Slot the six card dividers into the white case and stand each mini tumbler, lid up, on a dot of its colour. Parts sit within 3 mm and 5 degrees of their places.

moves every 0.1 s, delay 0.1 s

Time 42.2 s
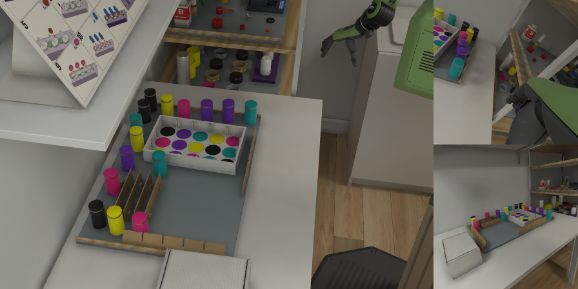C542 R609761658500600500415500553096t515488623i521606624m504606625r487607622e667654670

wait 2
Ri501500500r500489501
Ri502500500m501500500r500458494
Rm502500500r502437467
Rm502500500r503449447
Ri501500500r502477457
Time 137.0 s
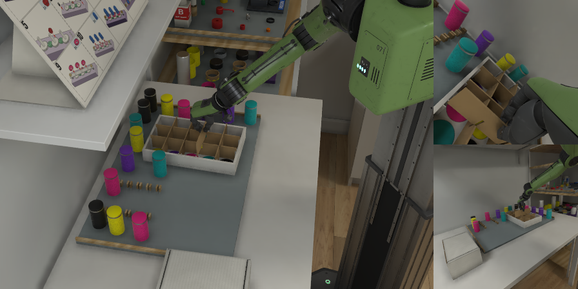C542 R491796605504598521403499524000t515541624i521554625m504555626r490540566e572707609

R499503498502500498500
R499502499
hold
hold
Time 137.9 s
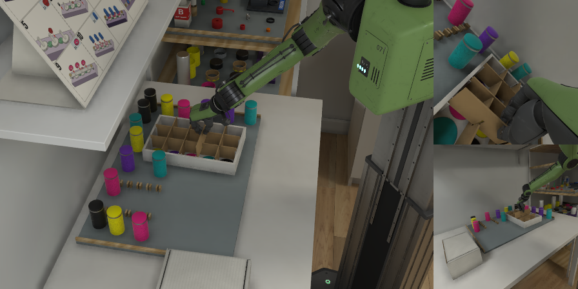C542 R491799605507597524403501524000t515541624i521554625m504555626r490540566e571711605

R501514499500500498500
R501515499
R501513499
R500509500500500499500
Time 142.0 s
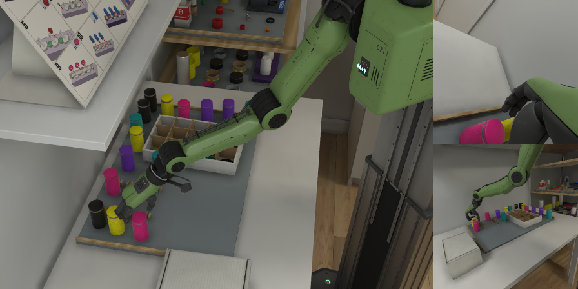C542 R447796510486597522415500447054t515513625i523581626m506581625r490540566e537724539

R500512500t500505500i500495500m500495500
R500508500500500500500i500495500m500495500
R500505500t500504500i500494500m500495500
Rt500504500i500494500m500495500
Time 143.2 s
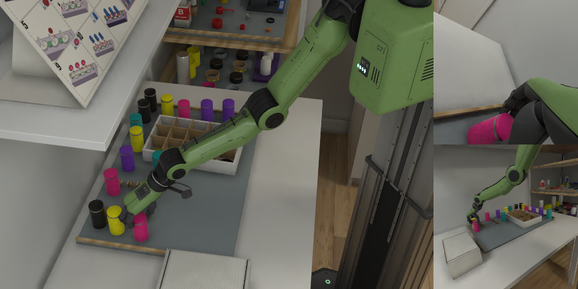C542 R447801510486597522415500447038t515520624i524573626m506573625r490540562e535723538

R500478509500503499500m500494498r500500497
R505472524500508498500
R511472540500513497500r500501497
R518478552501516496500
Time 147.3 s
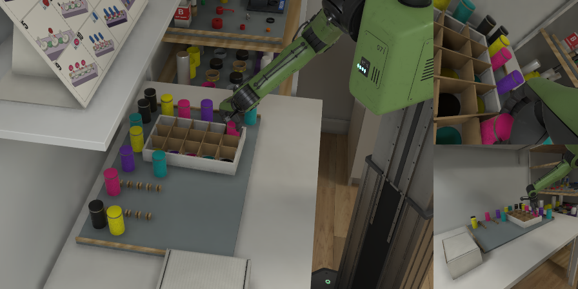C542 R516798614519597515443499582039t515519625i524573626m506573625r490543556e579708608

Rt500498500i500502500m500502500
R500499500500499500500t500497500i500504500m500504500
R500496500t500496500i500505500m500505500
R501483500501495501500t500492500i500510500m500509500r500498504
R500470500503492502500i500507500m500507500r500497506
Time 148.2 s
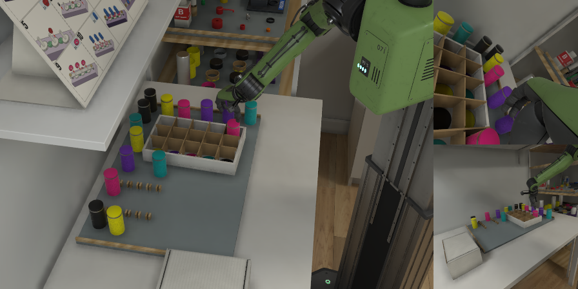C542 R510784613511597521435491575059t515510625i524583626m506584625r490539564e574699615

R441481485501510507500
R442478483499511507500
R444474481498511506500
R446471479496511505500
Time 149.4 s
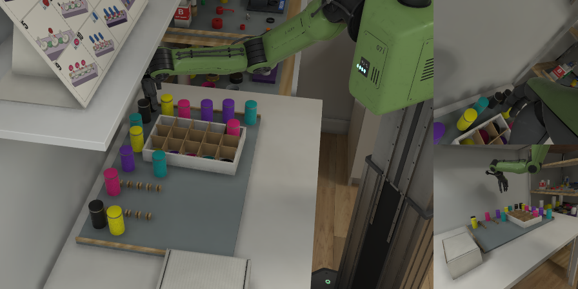C542 R452750587500600502469498595059t515510625i524583626m506584625r490540566e531710583

hold
hold
B500500499
B500500491
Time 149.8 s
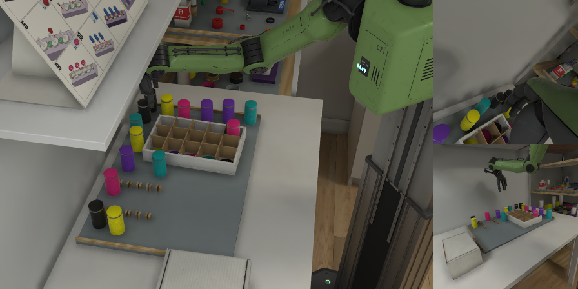C542 R451749586500600501469499595059t515510625i524583626m506584625r490540566e530710582

B500500477
R501500501 B500500459
R501500503 B500500445
B500500435
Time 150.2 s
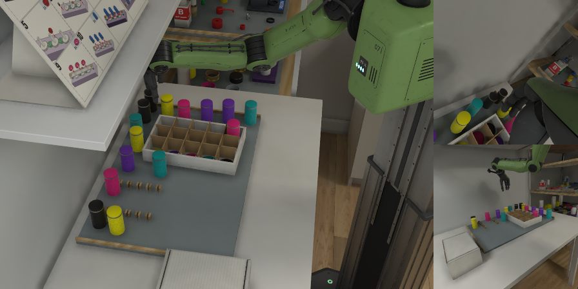C542 R455749596501600501475499597059t515510625i524583626m506584625r490540566e534710587

B500500430
B500500429
R500500499 B500500432
B500500440
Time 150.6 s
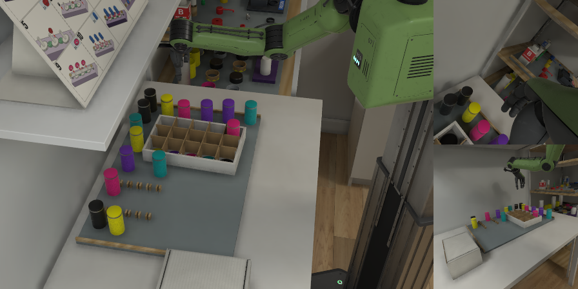C542 R477749630501600501497499600059t515510625i524583626m506584625r490540566e554710604

B500500452
B500500467
R500499498 B500500483
R499499497
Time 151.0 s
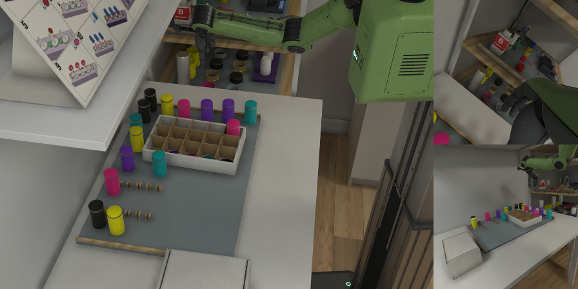C542 R493749646501600501510499600059t515510625i524583626m506584625r490540566e563710610

hold
hold
hold
hold
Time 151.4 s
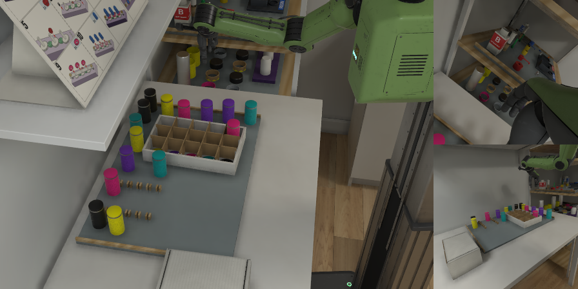C542 R493749646501600501510499599059t515510625i524583626m506584625r490540566e564710610

R500501500
R500504499e500504500
R500509499e500510500
R500515500e500516500
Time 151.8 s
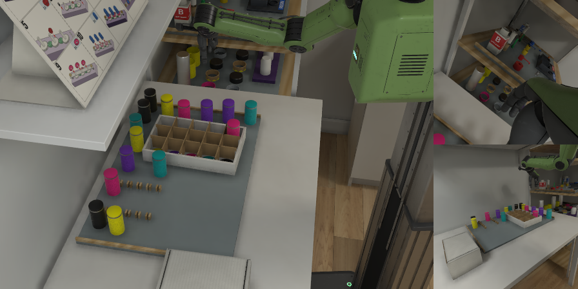C542 R493750646501600501510499599059t515510625i524583626m506584625r490540566e564710610

R499520500e500520500
R499526500e500523499
R499530499e501525498
R500527499e501524499
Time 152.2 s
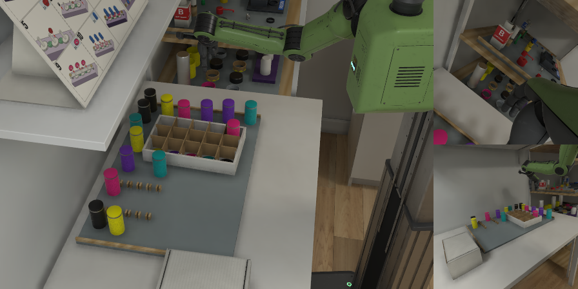C542 R493758646501600501510499599059t515510625i524583626m506584625r490540566e564718610

R500524499e500523500
R500522500e500522500
R500524500e500523500
R500523500e500523500
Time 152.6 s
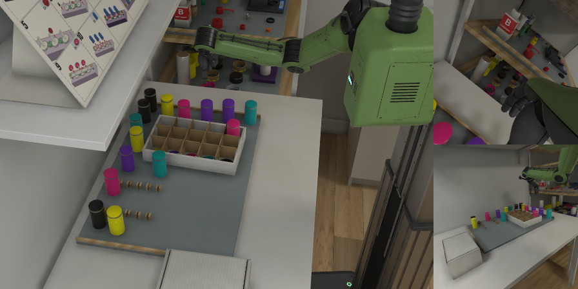C542 R493771646501600501510499599059t515510625i524583626m506584625r490540566e564731610

R500523499e500523500
R499522499e500522500
R499522500e500522500
R500523500e500523500
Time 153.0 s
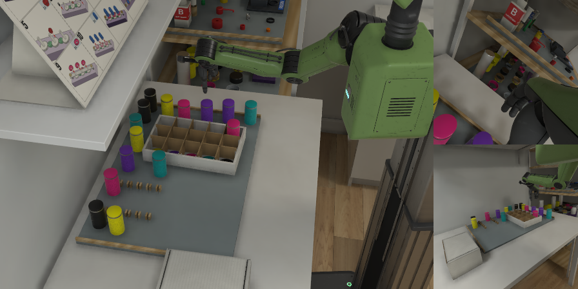C542 R493779646501600501510499599059t515510625i524583626m506584625r490540566e564739610

R500523500e500523500
R500523499e500523500
R500521499e500522500
R500517500e499521501
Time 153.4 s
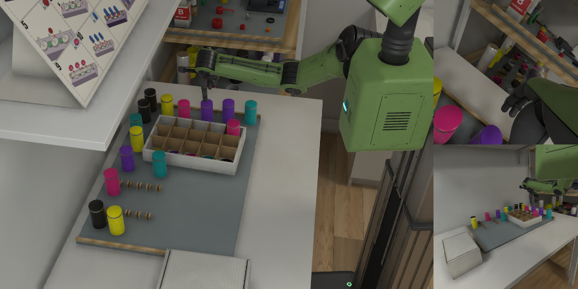C542 R493789646501600501510499599059t515510625i524583626m506584625r490540566e564749610

R499511500e499513501
hold
hold
hold
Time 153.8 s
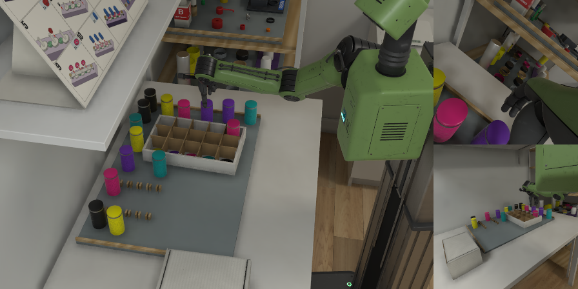C542 R493794646501600501510499599059t515510625i524583626m506584625r490540566e564755610

hold
hold
R502504501500501500500t500503500i500497500m500496500
R503507502500502500500t500504500i500496500m500495500
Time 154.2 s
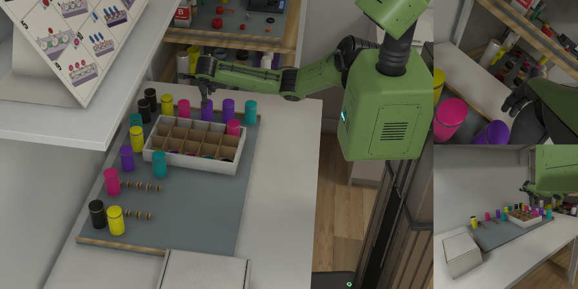C542 R493795646501600501511499599058t515510625i524583626m506583625r490540566e564755610

R502512502t500504500i500496500m500495500
R500514501499499501500t500504500i500495500m500495500
R500513500t500504500i500494500m500495500
R501508499t500504500i500494500m500495500
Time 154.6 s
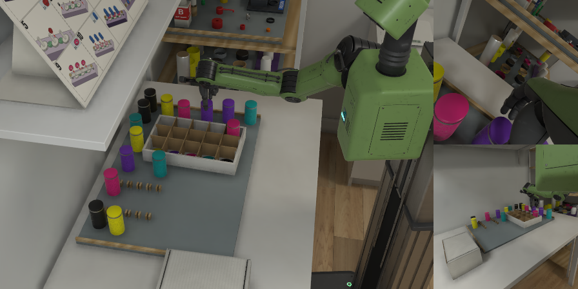C542 R494800647500600500511500599046t515515625i524577626m506576625r490540566e565756609

R501504499t500504500i500493500m500495500
R500501500t500505500i500493500m500495500
Rt500501500i500498500m500495500
Rt500500499m500495500
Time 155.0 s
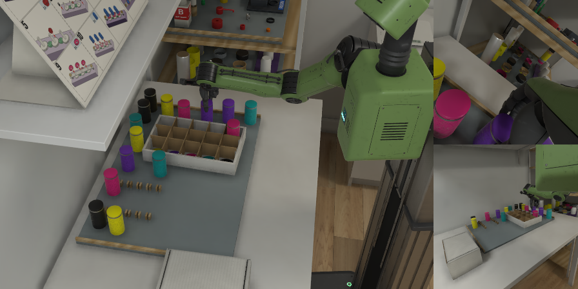C542 R494801647500600500511500599039t515517625i524571626m506571626r490540566e565756609

Rt501506499i499495499m500499499
Rt501512498i499493498m500498498r500500497
Rm500498499
R500497499m500497499r500500497
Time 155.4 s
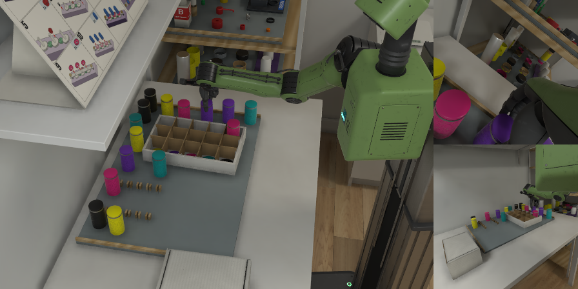C542 R494801647500600500511500599038t515518624i524571626m506570625r490540564e565756609

R498484499501500499500r500500497
R495469497501499499500i499493499
R487458489500493499500t501511499m500496499r500500497
R480457479499485499500r500500497
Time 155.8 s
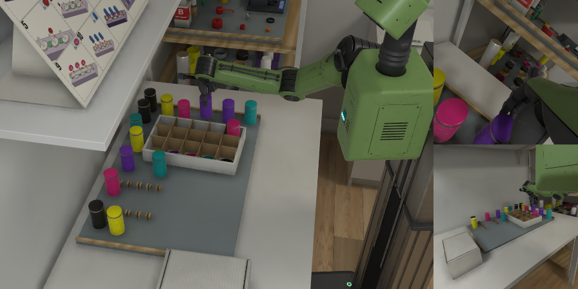C542 R493792646501600501509499600038t515518624i524571626m506570625r490540561e564755610

R473467471499477499500t501513498i499492498m500495499
R469480467499472499500t501514497i499491498r500501497
R469488466500471500500
R471492469501473501500
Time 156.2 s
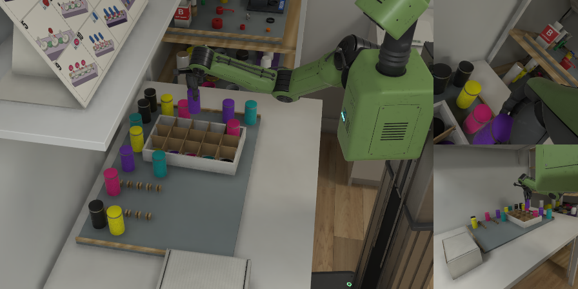C542 R480779632502600500470500595037t514518624i524571626m506570625r490541557e557754606

R478502476501480501500m500495498r500501499
R486511484500487501500
R494511492500494501500
hold
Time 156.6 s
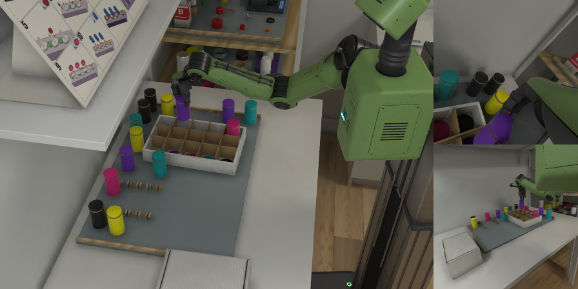C542 R473781625501600502451499587037t514518624i524571626m506570625r490542556e556756602

hold
R500499500500500500500
hold
R500502500
R500511499500499501500
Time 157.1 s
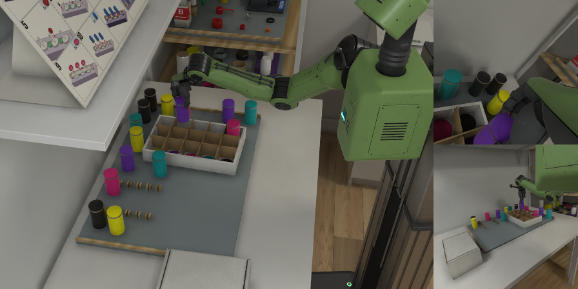C542 R473782625501600502450499587037t514518624i524571626m506570625r490542556e556757602

R500522499499498502500
R500530499499498501500
R500532500499497501500
R500526500
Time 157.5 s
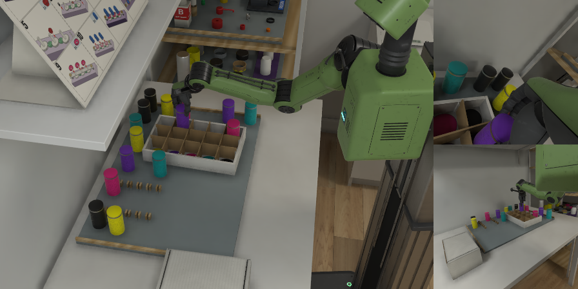C542 R473793625499600501448499585037t514518624i524571626m506570625r490542556e560760600

R500518500
R500508500500499500500
R500503500
R500500500500500500500
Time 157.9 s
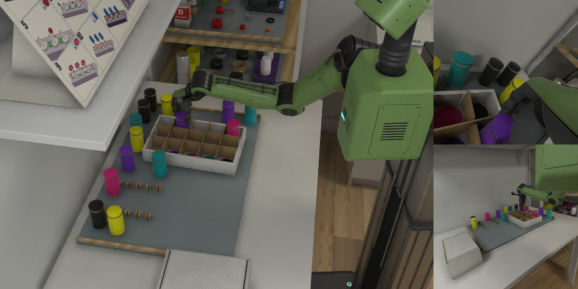C542 R473798625499600500446499584037t514518624i524571626m506570625r490542556e561761600

hold
Rt502511499i499494499m500496499r500501500
R500499499t501504500i500498500m500499500r500501500
Rt500499500i500501500m500501500r500499500
R500499500t500498500i500502500m500502500r500499500
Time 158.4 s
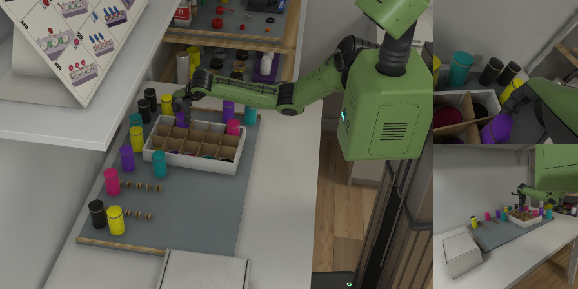C542 R473798625499600500446499584040t515517624i524572626m506571625r490542556e561761599

R500499500t500497500i500503500m500503500
Rt500496500i500504500m500504500
R500497500t500492500i500511500m500511500r500499504
R500487500500502500500t500495500r500498506
R498477500r500498506
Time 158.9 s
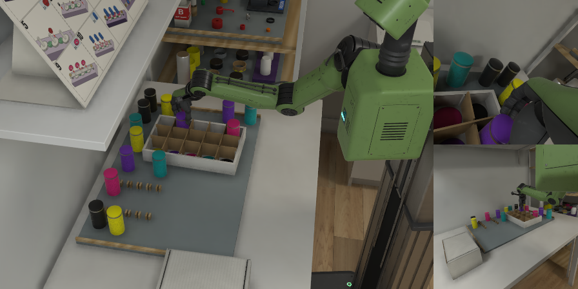C542 R473796625499600500447499585057t515510624i524582626m506581625r490541559e560761600

R491476498r500499506
R481483496499497500500m500501500r500500504
R466493493498493500500
R454501489497489501500
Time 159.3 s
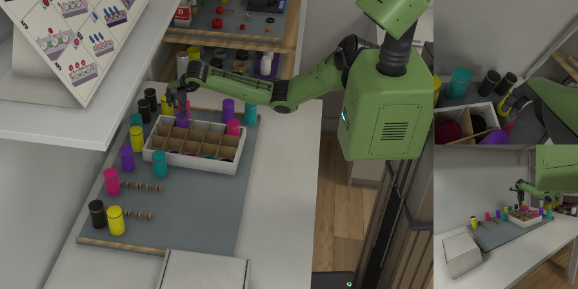C542 R467789624499600499445500584059t515509624i524584626m506583625r490540565e555758599

R448504482497486502500r500500501
R448504477498485503500
R452502474499484503500
R457503473499485503500
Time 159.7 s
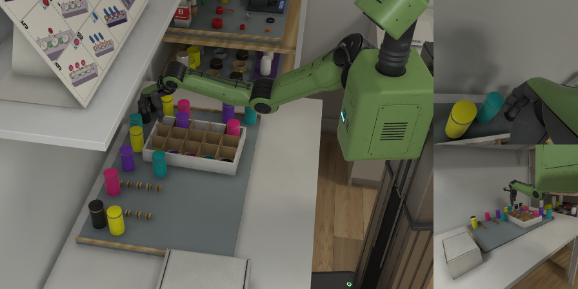C542 R444790615497600494428502569059t515509624i524584626m506584625r490540566e536749588

R468508478500489503500
R481513485500493502500
R492511492500496501500
hold
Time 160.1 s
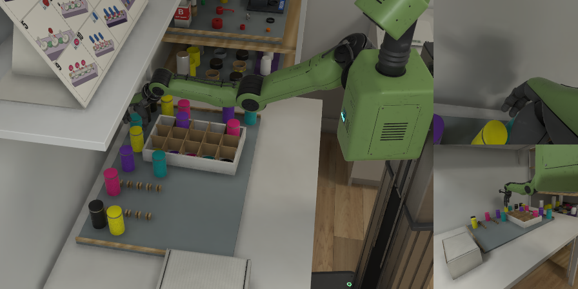C542 R434794608496600493420501560059t515509624i524584626m506584625r490540566e529743583

hold
hold
R500506500t500505500i500496499m500495500
R500512501
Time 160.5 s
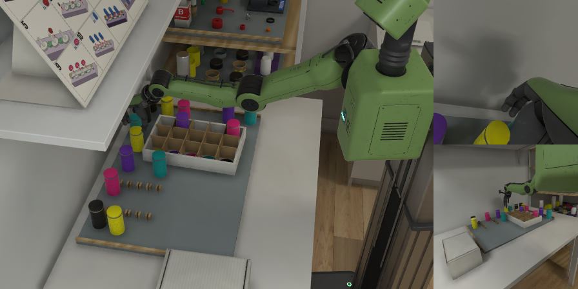C542 R434795608495600493420500560058t515510624i524583626m506583625r490540566e529743583

R500514501t500505500i500495500m500495500
R500512500500499500500t500504500i500495500m500495500
R500508499t500504500i500495500m500495500
R500504500t500504500i500495500m500495500
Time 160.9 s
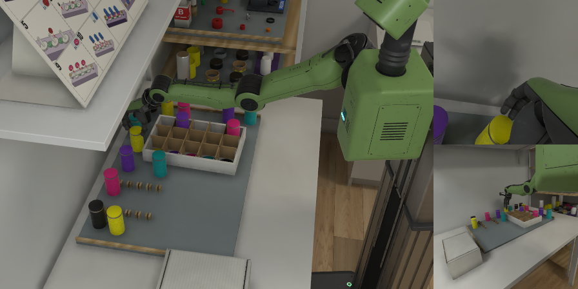C542 R434800608495600493419500559045t515516624i524576625m506576625r490540566e528743582

R500502500t500504500i500495500m500495500
Rt500504500i500495500m500495500
Rt500499500i500495500m500501500
Rt500503500i499499500m500499500
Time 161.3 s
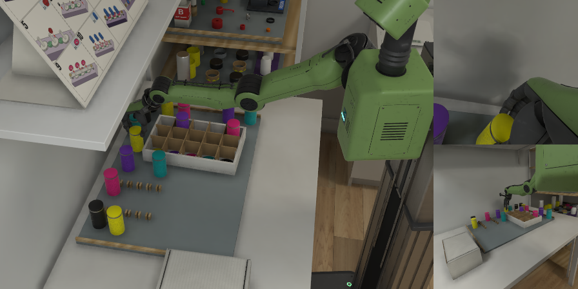C542 R434801608495600493419500559040t515518625i524572625m506572625r490540566e528742582

Rt501509499i499498500m500497499r500500498
Rt501514498i499497499m500494498r500500497
Rt501509498m500496498
R500498500t501510499i500494499m500494499r500500497
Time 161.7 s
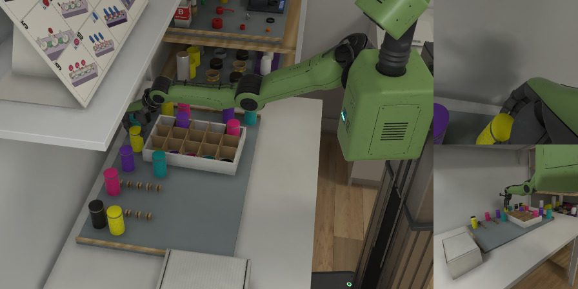C542 R434801608495600493419500559038t515519624i524572625m506572625r490540564e528742582

R500487500r500500497
R500474500500501500500t500510498
R502461499501502501500t500511498r500500497
R506455497500503500500t501512498m500494498
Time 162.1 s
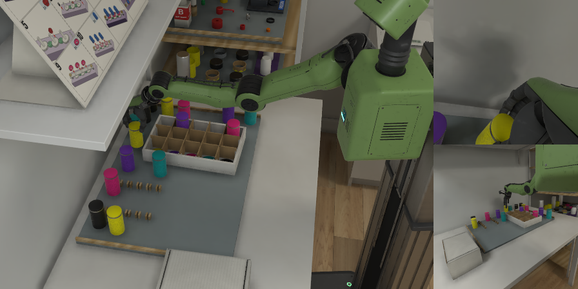C542 R434794608495600493420500560038t515519624i524572625m506572626r490540561e529743582

R514460493500503500500t501513498i499494499m500493498r500501497
R522471488500502500500t501514498i499493499
R531485484500502500500r500501498
R534495483r500501498
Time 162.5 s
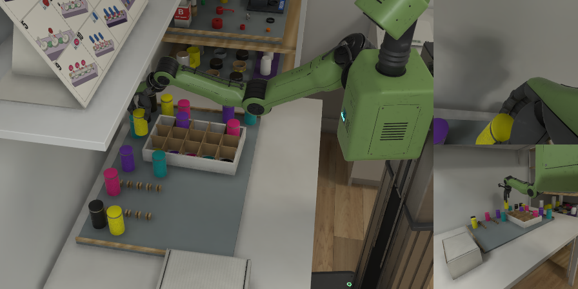C542 R443778604494600494422499563037t515519625i524571626m506572625r490541557e536751585

R528507485500501499500r500501499
R518513490
R508511494t502514497r500501499
hold
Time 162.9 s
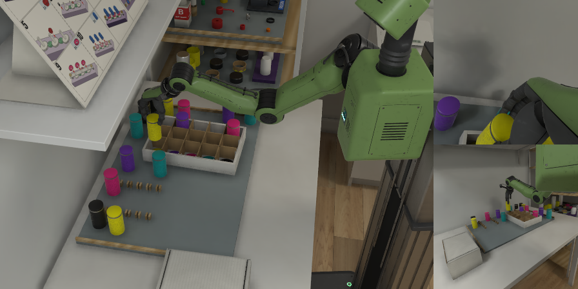C542 R452782600495600494423500564037t515519625i524571626m506572625r490542556e544758585

R500500499500500500500
hold
R500501499
R500511499500499500500
R500522498500497501500
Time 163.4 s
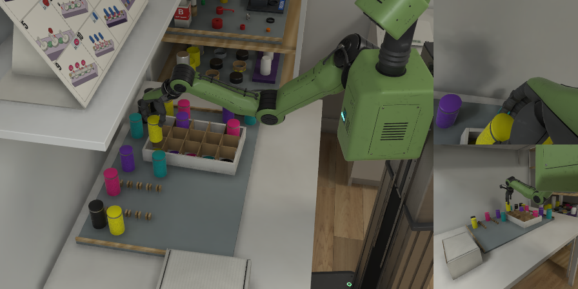C542 R452782599494600494423500563037t515519624i524572626m506572625r490543555e544758585

R500530498
R500531499500498500500
R500525500
R501518500500499500500
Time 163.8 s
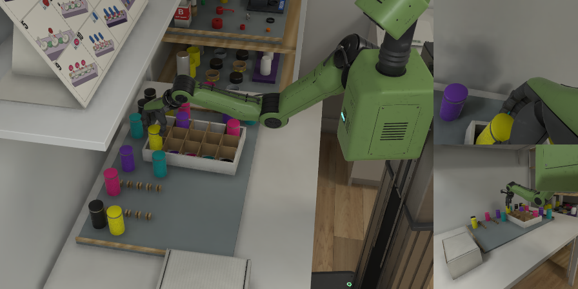C542 R452795599494600494421499561037t515519624i524572626m506572625r490543555e547761583

R500509500
hold
hold
R500500499
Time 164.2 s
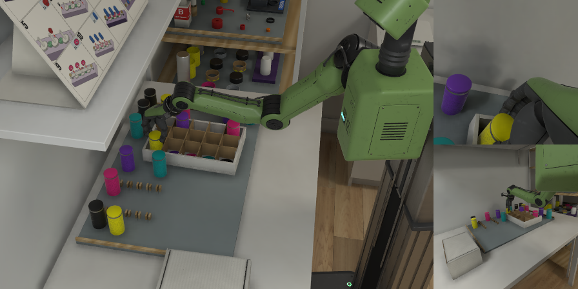C542 R452798599494600494420499560037t515519624i524572626m506572625r490543555e547761583

Rt501510499i499495499m500495499
R501499500t500503500i500498500m500498500
Rt500499500i500501500m500501500
R500499500t500498500i500502500m500502500
Rt500497500i500504500m500504500
Rt500496500i500504500m500504500
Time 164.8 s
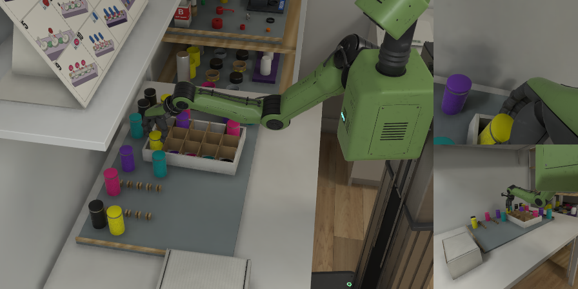C542 R452798599494600494420499560041t515517625i524573626m506573626r490543555e548762583

R500497500t500492500i500511500m500510500r500498505
R500488500500501500500t500494500i499509500r500498507
R499479500r500498508
R494478498500500500500t500499500r500499506
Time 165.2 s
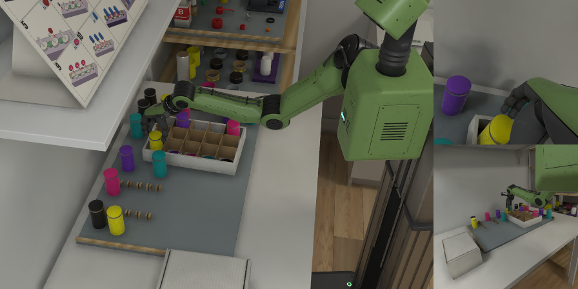C542 R452795599494600494421499561058t515510625i524583626m506583626r490541561e547761584

R487485495500498500500
R475495489499494500500r500500502
R466505483499491499500i500499500
R462510477500489499500
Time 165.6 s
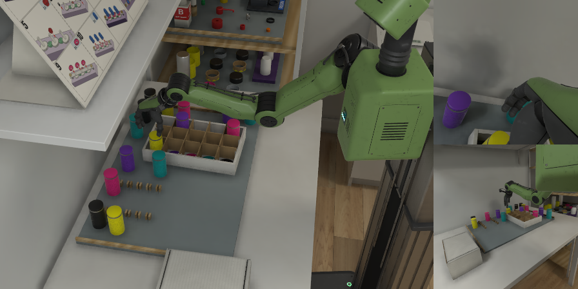C542 R444790596495600493418500557060t515509625i523584626m506584626r490540565e538755579

R464511473500488500500
R471508474500489501500
R479505479500491501500
R490502488
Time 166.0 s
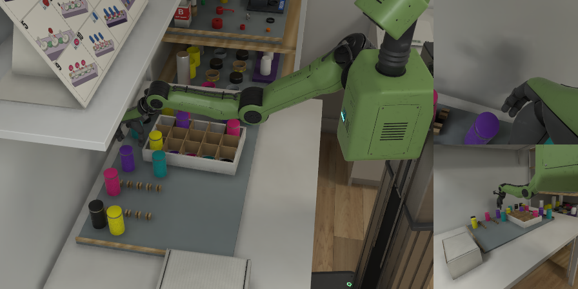C542 R431794585497600492410501543059t515509625i523583626m506584626r490540566e527745572

R497501495500498501500
hold
R500500500500500500500
hold
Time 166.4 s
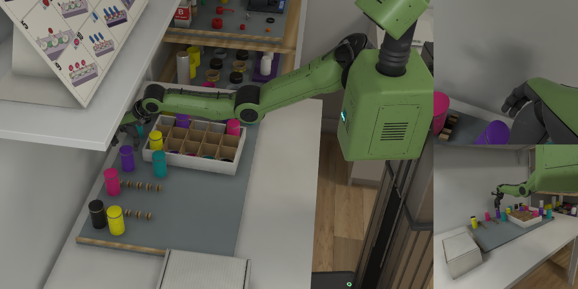C542 R429794583496600492408500540059t515509625i523583626m506584626r490540566e527745571

hold
R500506501t500504500i500497500m500495500
R500512501
R500514501t500504500i500496500m500494500
